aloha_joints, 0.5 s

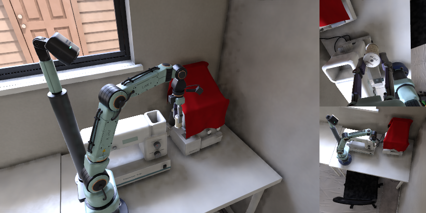R joints -14 17 9 80 25 83 -2, 364 113 356, 0 -1 -100, 1 -100 1, 30. Camera 52 -485 860, 30 77 -56, 93 -37 -2
[-0.245, 0.295, 0.159, 1.394, 0.432, 1.444, -0.040, 0.32]

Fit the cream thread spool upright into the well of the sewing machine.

[-0.593, 0.300, 0.155, 1.349, 0.588, 1.484, 0.146, 0.21]
